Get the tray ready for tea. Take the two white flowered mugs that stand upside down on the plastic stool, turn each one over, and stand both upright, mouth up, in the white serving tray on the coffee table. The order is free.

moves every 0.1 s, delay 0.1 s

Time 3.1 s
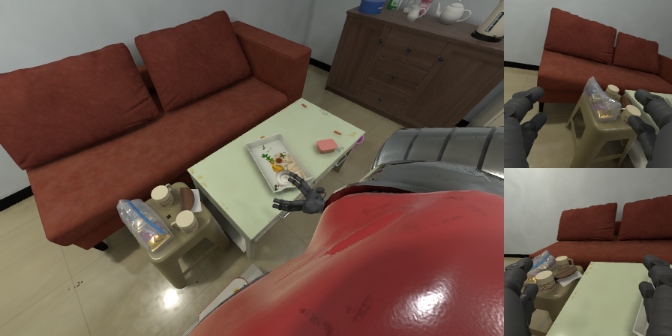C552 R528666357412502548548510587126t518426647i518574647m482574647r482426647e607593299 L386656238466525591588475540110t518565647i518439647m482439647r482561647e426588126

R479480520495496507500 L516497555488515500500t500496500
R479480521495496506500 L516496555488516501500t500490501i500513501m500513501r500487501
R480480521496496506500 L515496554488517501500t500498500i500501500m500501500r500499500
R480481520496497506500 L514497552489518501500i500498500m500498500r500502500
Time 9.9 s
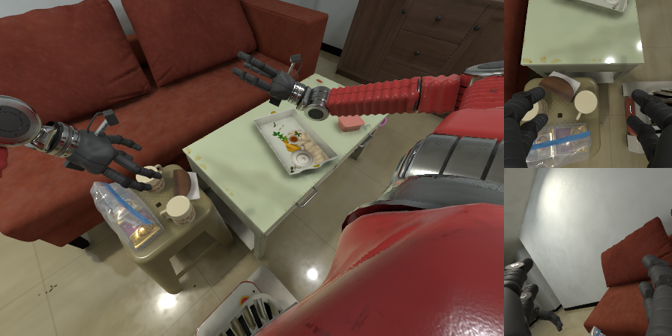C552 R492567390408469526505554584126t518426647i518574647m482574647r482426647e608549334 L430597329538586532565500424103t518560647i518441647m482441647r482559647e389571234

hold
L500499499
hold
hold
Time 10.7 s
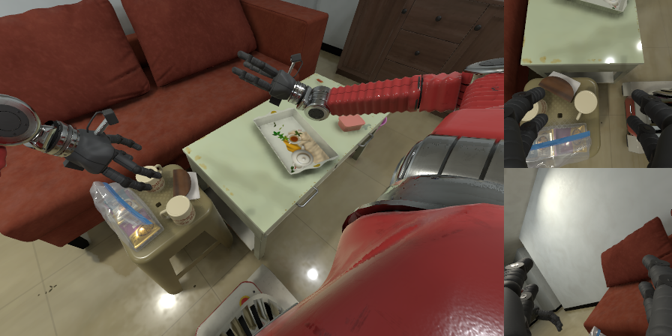C552 R493567390408469526505554584126t518426647i518574647m482574647r482426647e608549334 L430598329538586533565500424103t518560647i518441647m482441647r482559647e389572234

R500517500e499517501 L500517500e502527503
R499521499e500524500 L500521499e500531503
R500525499e500529499 L501525499e500534503
R500528500499500500500e500532498 L501528500e500535503
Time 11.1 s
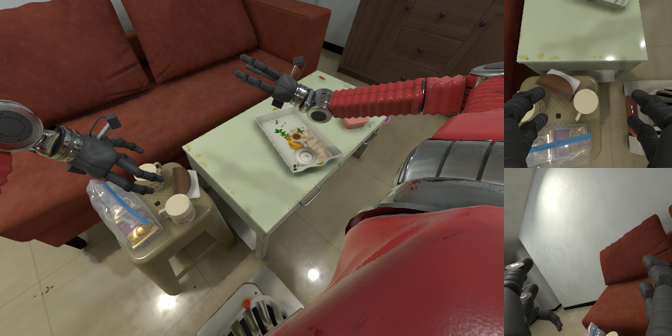C552 R495568387408469526505554584126t518426647i518574647m482574647r482426647e610550331 L432599326538586532565499424103t518560647i518441647m482441647r482559647e392576232

R500525500e501533496 L501526500e500533503
R500522499e501531496 L500522500500500499500e499530503
R501518499e502529496 L501518499e498527504
R501520500e501528496 L500520499e498528504
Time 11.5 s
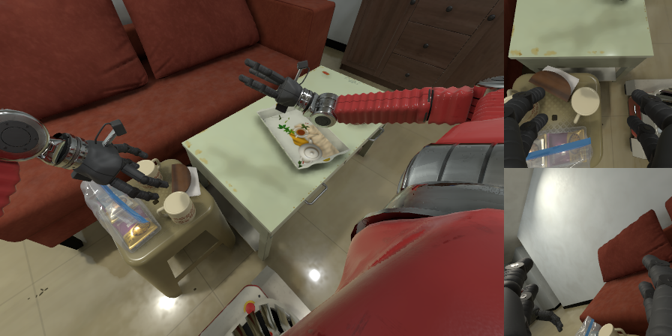C552 R497569385408470526505555583126t518426647i518574647m482574647r482426647e614553327 L435600323539586532565499424103t518560647i518441647m482441647r482559647e394580230

R501519500e501528496 L500519499e498528504
R501520499e500527497 L500520499e498528504
R501519499e500526497 L501519500e497527505
R500521499e500527497 L501521500e497529505
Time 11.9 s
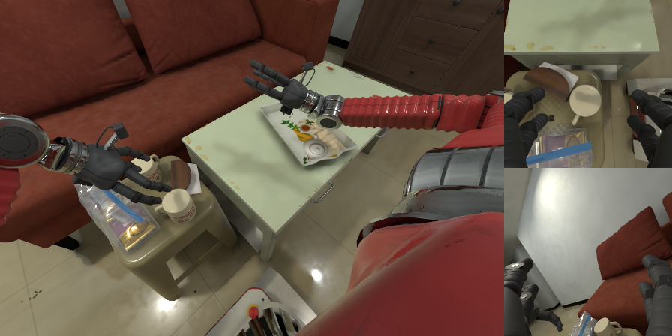C552 R501568381408470526505555583126t518426647i518574647m482574647r482426647e617555322 L438599320539586532565499424103t518560647i518441647m482441647r482559647e396582229

R500520500e500527497 L500520500e498529505
R501520499e500526497 L500520499e498529504
R501520499e500526497 L501520499e498528505
R501520499e500526497 L501521499e498528505
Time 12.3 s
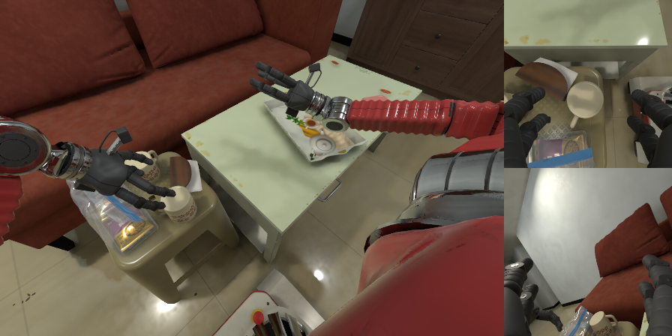C552 R504568378408470526506555583126t518426647i518574647m482574647r482426647e620556317 L441598316539586532565499424103t518560647i518441647m482441647r482559647e398584227

R500519499e499525498 L501520500e498528505
R501520499e499524498 L500519500e498528505
R501519500e499524498 L500518500e499528506
R501517499e499524497 L501517499500500501500e499528506
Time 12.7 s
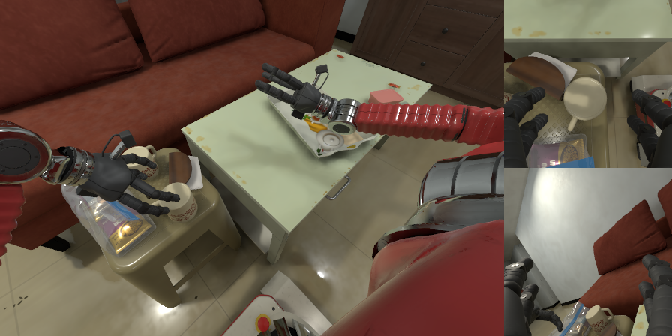C552 R507566374408470526505555583126t518426647i518574647m482574647r482426647e623556312 L445597313539586532565499424103t518560647i518441647m482441647r482559647e401586225

R501513499501500501500e500523496 L501514499e498526507
R501507499e500519496 L500507500e498520507
Re500510498 Le500511504
R501498499 L501498500501500500500
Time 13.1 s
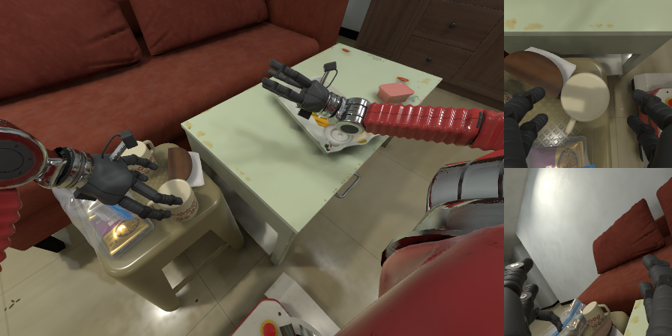C552 R510562371409469526505554584126t518426647i518574647m482574647r482426647e626556308 L447593310539586532565499424103t518560647i518441647m482441647r482559647e403586225

hold
hold
hold
R500499499 L504510504t500498500
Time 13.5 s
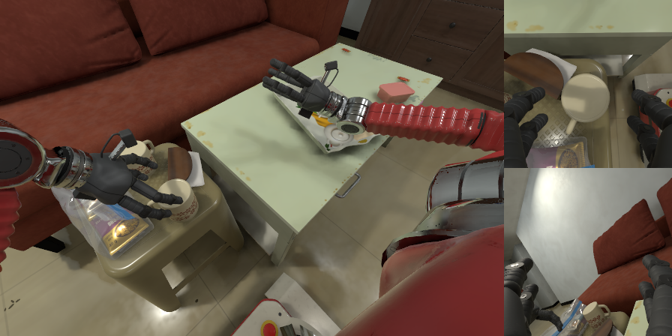C552 R510563371409469526505554584126t518426647i518574647m482574647r482426647e626556308 L447593310538586533565500424103t518560647i518441647m482441647r482559647e403586225

L507522509t500494500i500504500m500504500r500496500
L509532509
L506533507500500501500i500504500m500504500r500496500
L504529503i500504500m500504500r500496500
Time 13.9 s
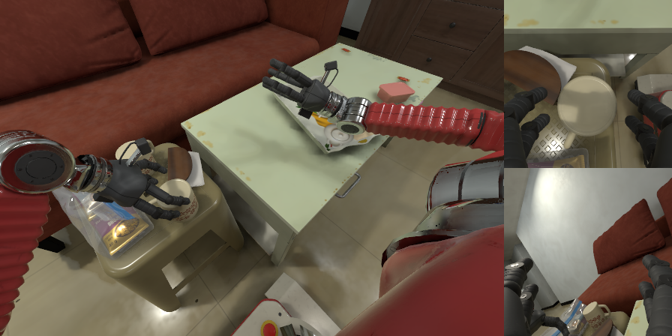C552 R510563371409469526505554584126t518426647i518574647m482574647r482426647e626556308 L450605313538587532565500424094t518554647i518444647m482444647r482556647e407590224

L501520501t500499500
L500510500t500501500i500500499m500500499r500500499
L500503500t500497500i500507500m500507500r500493500
Lt500501500i500501500m500501500r500499500
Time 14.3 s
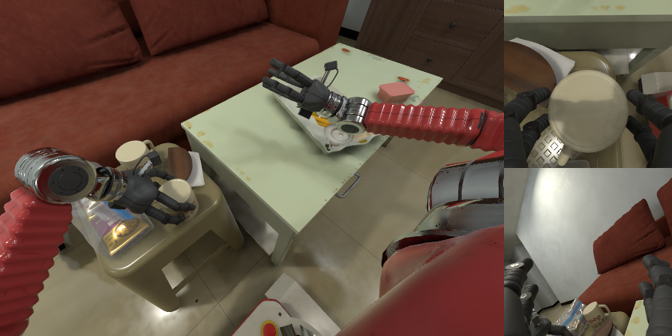C552 R510563371409469526505554584126t518426647i518574647m482574647r482426647e626556308 L450611314538587533565500424090t518554647i518447646m482447646r482553646e408593222

Lt500498500i500504500m500504500r500496500
Rt500502500i500499500m500499500r500501500
R501499499t500505500i500495500m500495500r500505500 Lt500496500i500505500m500505500r500495500
Rt500508500i500492500m500492500r500508500 Lt500496500i500505500m500505500r500495500
R502499498499500500500t500510500i500490500m500490500r500510500 Lt500496500i500505500m500505500r500495500
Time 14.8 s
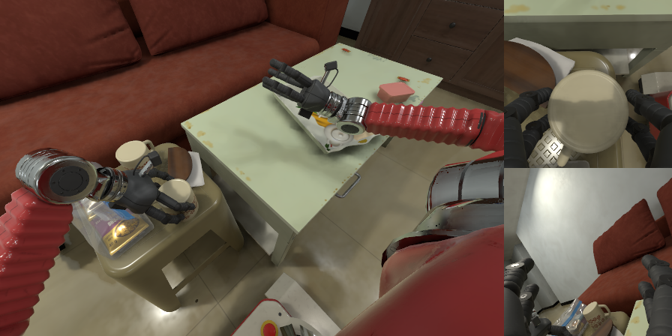C552 R510563371409469526505554584124t518430647i518570647m482570647r482430647e626556308 L450611314538587533565500424082t518551647i518452647m482452647r482548647e408593222

R502499497498500500500t500501501i500497501m500497501r500503501 Lt500496500i500505500m500505500r500495500
R503499496t500506502i500489503m500489503r500511503 Lt500497500i500501500m500505500r500499500
R503499496498501500500t500498499i500499499m500499499r500501499 Lt500497500m500501500
R503499497498501500500t500501499 Lt500498500i500506500m500505500r500494500
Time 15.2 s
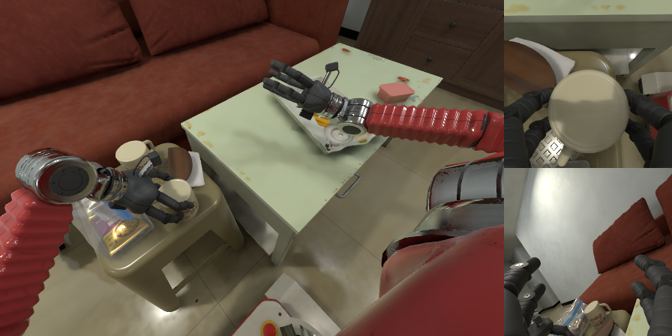C552 R511563370409469526505556583107t518437648i518560649m482560649r482440649e627556306 L450611314538587533565500424076t518547647i518455647m482456647r482546647e408593222

R503499497498501501500t500501499i500502498m500502498r500498498 Lt500491500i500517499m500516499r500483499
R503499496498500501500t500507501i500493501m500493501r500507501 Lt500484498i500526496m500526496r500473496
R503500496498500500500t500501500i500499500m500499500r500501500 Lt500482498i500528495m500527495r500472495
R503500496498500500500t500500499 Lr500472495
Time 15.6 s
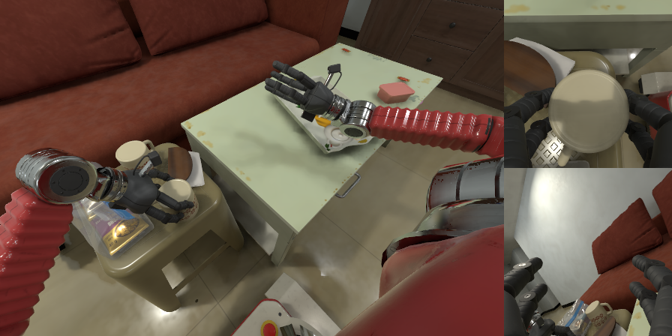C552 R512563369409470528505559581102t518440648i518558647m482558647r482442647e628557304 L450611314538587533565500424072t519545646i518457647m482458647r482544646e408593222

R503499497498501500500r500497499 L500498500
R503499496 L500496500500500499500
R503499496498500500500 L500492500499499498500
R502499496498500501500i500501500m500501500 L501486501498498494500
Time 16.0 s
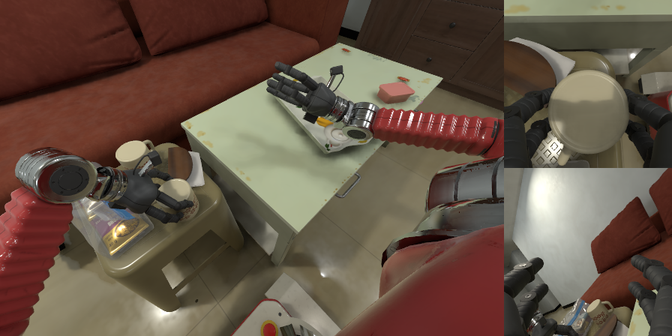C552 R513564367409471530506561579105t518439646i518560647m482560647r482440647e629557302 L450610314538586532565499424071t519544646i518457646m482458647r482544646e408592223

R502499496498501501500 L502480503497497490500
R502500496498501500500 L503476506496495487500
R503499496498500500500 L505473508495494484500
R503499496498500500500 L507474511494495483500
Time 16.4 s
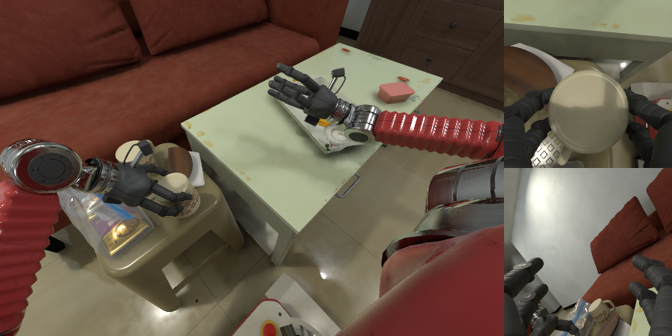C552 R514564366410471531507563577106t518439646i518561647m482561647r482439647e630557300 L451603316549582531568486428071t519544646i518457646m482458647r482544646e409591226

R503499496 L509476513494494482500
R502499496498501501500 L511478515494494483500
R502499496 L511479515494494483500
R502500496498500500500 L511480517494494483500
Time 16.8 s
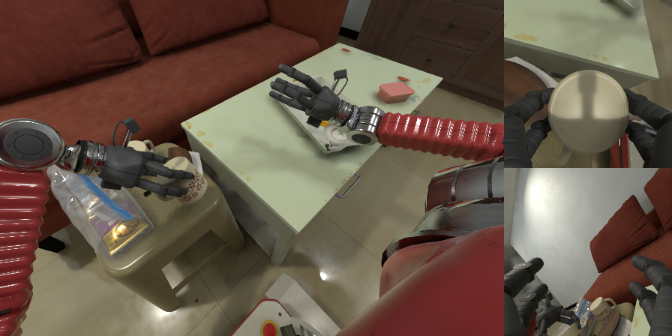C552 R515564365410471533507566575106t518439646i518561647m482561647r482439647e631558297 L456593321566570528567463436071t519544646i518457646m482458647r482544646e414590233

R502499496498500500500 L512481518494494483500
R502499496 L513482519494494483500
R502500496498501500500 L513483519494494483500
R501500495498500500500 L513484518494494483500
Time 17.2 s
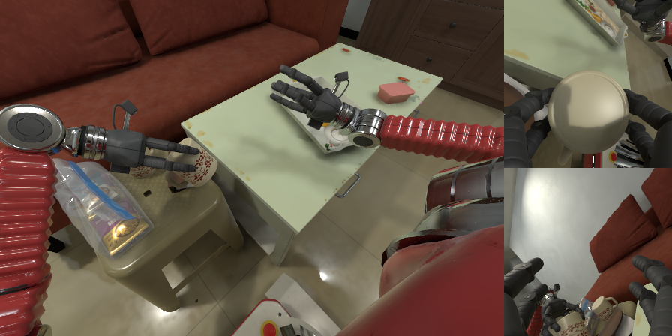C552 R515565363410472534507567574106t518439646i518561647m482561647r482439647e631558295 L461586329579555529560442446071t519544646i518457646m482458647r482544646e420589239

R501500495498500501500 L514485519494494483500
R501500495498500501500 L515486519494494483500
R501499496498501500500 L514486519494493483500
R500499496498501500500 L515486519494493482500
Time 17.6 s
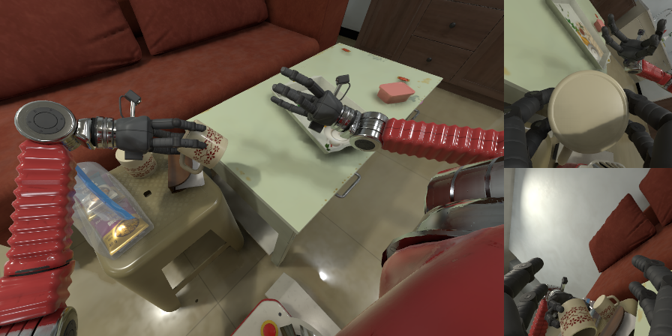C552 R516565362410473535507570571106t518439646i518561647m482561647r482439647e632558294 L467580337587537531548424456071t519544646i518457646m482458647r482544646e426589243

R499500496 L515487520494494482500
R498500496498500500500 L515489520494494483500
R498499497498500500500 L515488520494494483500
R498499497498500500500 L516488519494494483500e513501506
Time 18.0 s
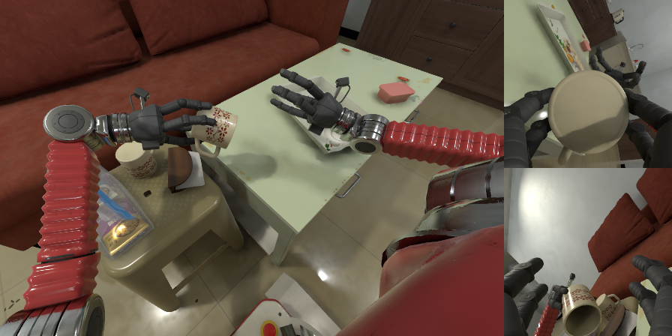C552 R515566360411474537508572569106t518439646i518561647m482561647r482439647e632559293 L473575345591518537530411467071t519544646i518457646m482458647r482544646e434589247

R497500498498501501500 L517488521494494483500e509500505
R497499498 L515489520494493483500e508500504
R497499498498500500500 L516489520494493483500e510500503
R497498498498500500500 L514490517495494483500e510501502
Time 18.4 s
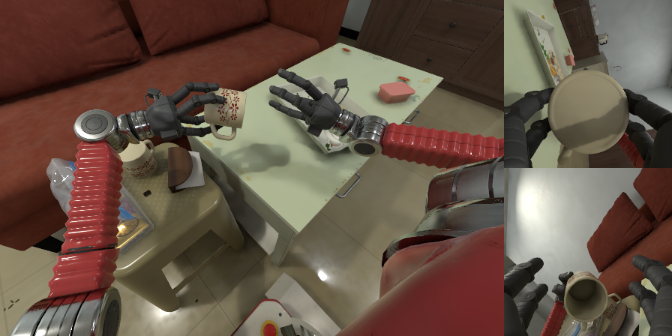C552 R514566360411474538508573568106t518439646i518561647m482561647r482439647e632561292 L479570354590499544510403478071t519544646i518457646m482458647r482544646e438589249

R497499499498500500500 L512493515494494484500e510504500
R498499499 L509494511495495486500e508505499
R499499499499500500500 L508495507497496490500e506504498
L503496503498498494500
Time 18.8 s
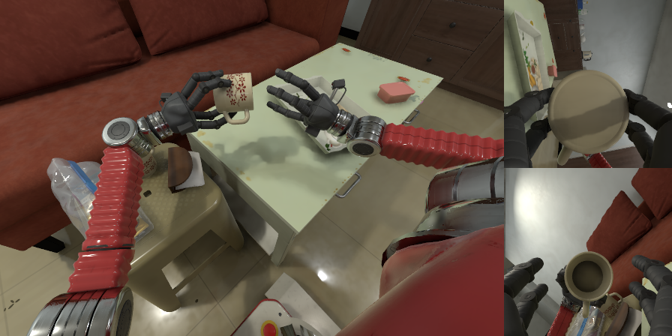C552 R513566359411475539508575566106t518439646i518561647m482561647r482439647e631562292 L483568360584484551490402485071t519544646i518457646m482458647r482544646e441590249

hold
L500498499
hold
hold
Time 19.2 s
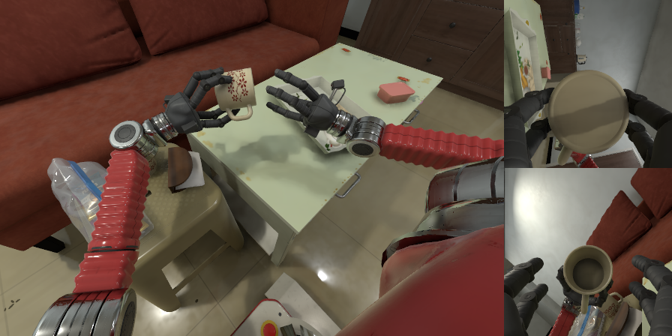C552 R512566360411475539508575565106t518439646i518561647m482561647r482439647e631562292 L484568361583482552487402486071t519544646i518457646m482458647r482544646e442591249

hold
hold
R489496503t500501500r500501500
R478494506499499499500t500505500i500497500m500497500r500504500
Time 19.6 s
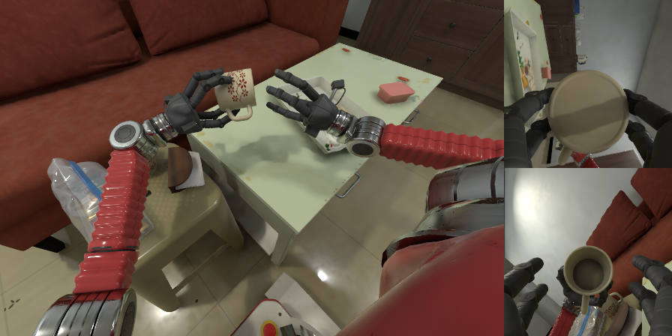C552 R512566360411476539508575565106t518439646i518561647m482561647r482439647e631563293 L484568361583482552487402486071t519544646i518457646m482458647r482544646e442591249

R469495506499497498500t500506500i500496500m500496500r500505500
R467498503i500496500m500496500r500505500
R472500501i500496500m500496500r500505500
R479500499i500496500m500496500r500505500
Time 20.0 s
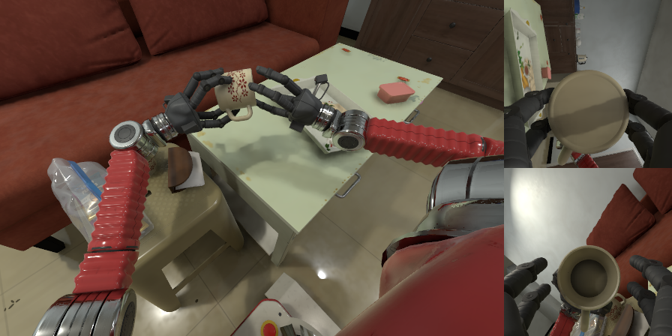C552 R500566362410477537507576565096t518445646i518557647m482557647r482445647e624571302 L484568361583482552487402486071t519544646i518457646m482458647r482544646e442591249

R490499498t500501500i500496500m500496500r500505500
R497499498500499500500t500502500i500495500m500495500r500505500 Li501527495m501527495r501472495
R500499499t500503500i500495500m500495500r500505500 Li501527495m501527495r501472495
Rt500504500i500495500m500495500r500505500 Li501527495m501527495r501473496
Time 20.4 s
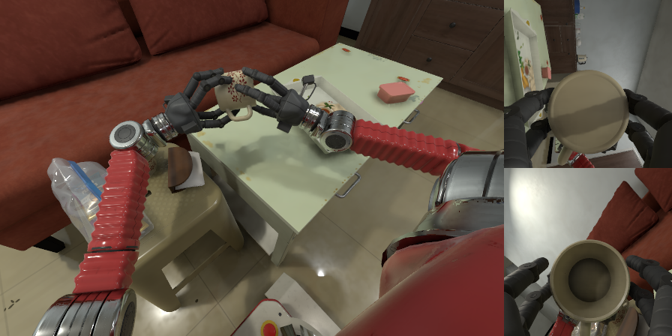C552 R496566361410477536507576565090t518446646i518552647m482552647r482450646e622573303 L484568361583482552487402486071t519544646i518457646m482458647r482544646e442591249

Rt500504500i500495500m500495500r500505500 Li501527495m501527495r501473496
Rt500504500i500495500m500495500r500505500 Li501527495m501527495r501472495
Rt500503500i500495500m500495500r500505500 Li501527495m501527495r501472495
Rt500504500i500495500m500501500r500501500 Li501527495m501527495r501472496
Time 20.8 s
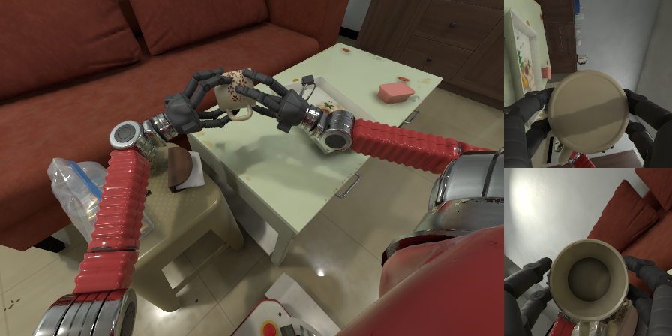C552 R496566362410477536507576565079t518451646i518547647m482548647r482455646e622573303 L484568361583482552487402486071t519544646i518457646m482458647r482544646e442591249

Rt500504500i500501500m500501500 Li501527495m501527495r501472496
Rt500504500i500501500 Li501527495m501527495r501472496
Rt500499500 Li501527495m501527495r501473496
Rt500505500i500488499m500489499r500510499 Li501527496m501527495r501473496
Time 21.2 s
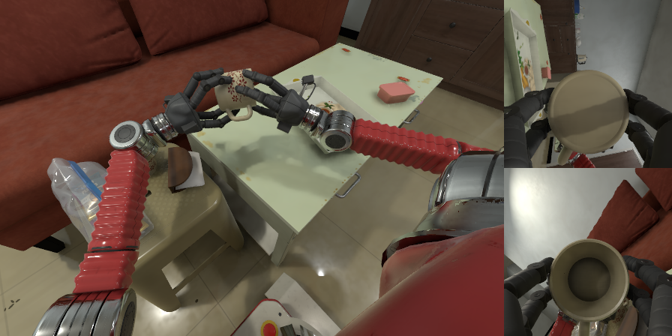C552 R496566362410477536507576565076t518455646i518547647m482549647r482455646e622573303 L484568361583482552487402486071t519544646i518457646m482458647r482543646e442591249

Rt500512500i500477498m500479499r500521498 Li501527496m501527495r501473496
Rt500519498i500471496m500472497r500528496 Li501527495m501527495r501472496
Ri500473496 Li501527495m501527495r501472496
Li501527495m501527495r501472496
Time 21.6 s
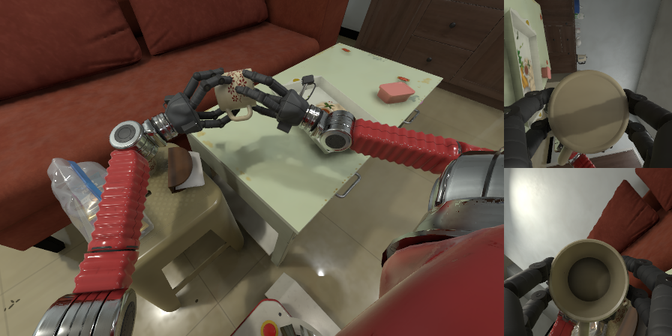C552 R496566362410477536507576565072t519456647i518544647m482546646r482457646e622573303 L484568361583482552487402486071t519544646i518457646m482458647r482544646e442591249

Li501527495m501527495r501472495
Li502527496m502527495r502472496
Li502527495m502527495r502472496
Li502527495m502527495r502472496
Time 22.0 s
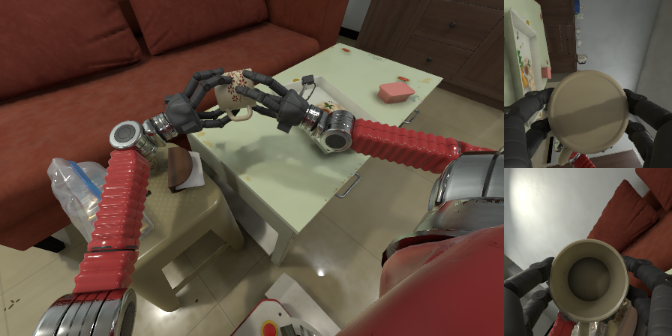C552 R496566362409477536507576565071t519457647i518544647m482546646r482457646e622573303 L484568361583482552487402486071t519544646i518457646m482458647r482544646e442590249

Re501496502 Li502527495m502527495r502472496
Re503491505 Li502527496m502527495r502472496
Re503486508 Li502527496m502527495r502472496
Re503485509 Li502527495m502527495r502472496
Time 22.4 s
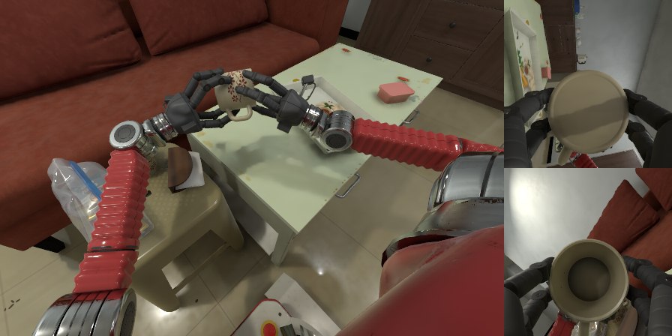C552 R496566362409477536507576565071t519457647i518544647m482546647r482457646e623570305 L484568361583482552487402486071t519544646i518457647m482458647r482544646e442590249

Re502484510 Li502527495m502527495r502472496
Re502482511 Li502527495m502527495r502472496
Re502481511 Li502527495m502527495r502472496
Re501479512 Li502527496m502527495r502472496
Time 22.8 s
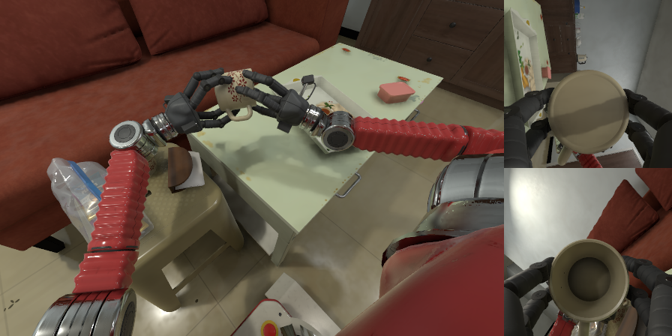C552 R496566362409477536507576565071t519457647i518544647m482546647r482457646e623562310 L484567361583482552487402486071t519544646i518457646m482458647r482544646e442591249

R501498500e500479512 Li502527496m502527495r502472496
Re499478513 Li502527495m502527495r502472496
Re498480512 Li502527495m502527495r502472496
Re497480512 Li502527495m502527495r502472495
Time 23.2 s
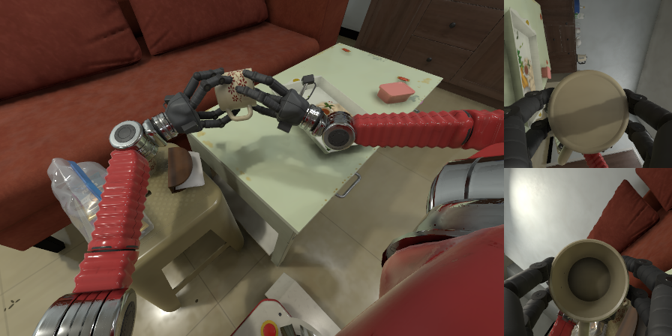C552 R496566362409478536507576565071t519457647i518544647m482546647r482457646e623553314 L484567361583482552487402486071t519544646i518457647m482458647r482544646e442590249

Re497481511 Li502527496m502527495r502472496
Re497483510 Li502527496m502527495r502472496
Re496486509 Li502527495m502527495r502472496
Re498487507 Lt499485499i502527495m502527495r502472496
